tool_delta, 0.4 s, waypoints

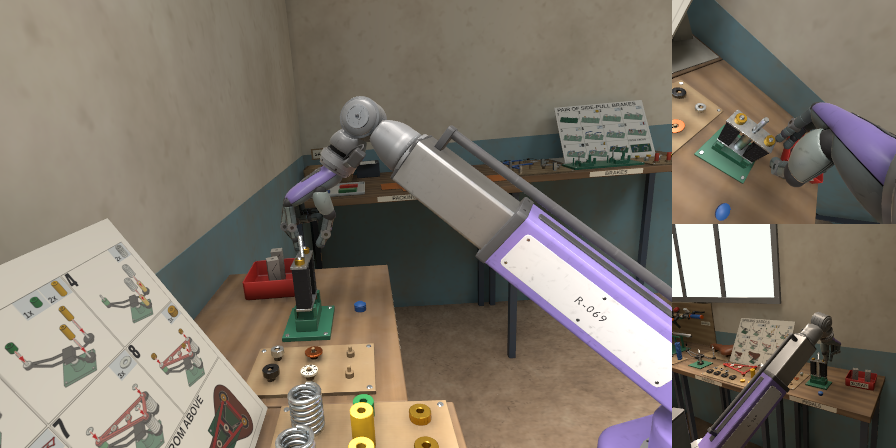R -67 223 723, 0 100 0, -100 0 6, 23, tips 15 29 122, 24 68 123, 6 66 123, -9 31 79, -18 32 70. Base. Camera 1181, -2 26 97, 100 9 0

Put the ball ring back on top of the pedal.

R499509500500500500499t500500500i500497499m500499499r500500499l501501501 B500500500
